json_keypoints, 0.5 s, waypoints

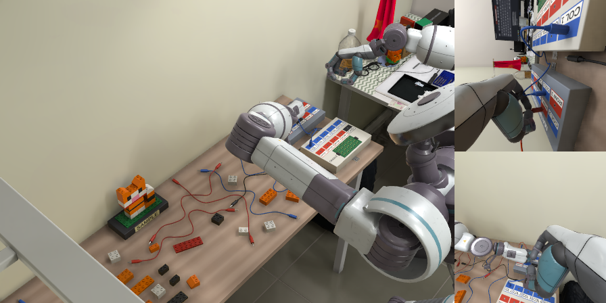R 636 -398 273, -1 57 -82, 100 1 0, 6, tips 24 39 133, 27 78 136, 9 54 93. L 822 -322 78, 77 -26 -58, 27 96 -7, 0, tips 24 -49 133, 27 -70 136, 9 -55 93. Camera -244 1157 1560, 50 -54 -68, -74 -67 -1
{"right": {"points": [636.3, -467.0, 370.9, 622.5, -398.2, 272.7, 648.7, -397.9, 272.6], "thumb": [23.7, 39.4, 133.5], "index": [26.6, 77.6, 135.6], "middle": [8.7, 54.4, 92.9]}, "left": {"points": [730.2, -290.9, 147.8, 825.1, -312.4, 76.9, 819.8, -331.6, 78.3], "thumb": [24.0, -49.2, 133.3], "index": [27.1, -70.4, 135.9], "middle": [8.8, -54.8, 92.5]}}

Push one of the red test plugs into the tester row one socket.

{"right": {"points": [636.4, -467.3, 370.6, 622.4, -398.5, 272.4, 649.0, -398.2, 272.4], "thumb": [23.6, 39.0, 133.4], "index": [26.3, 77.9, 135.5], "middle": [8.7, 54.4, 93.0]}, "left": {"points": [730.8, -290.0, 134.4, 825.7, -311.4, 63.4, 820.3, -330.7, 64.9], "thumb": [24.4, -52.5, 131.0], "index": [28.1, -64.3, 133.2], "middle": [8.8, -54.5, 88.3]}}
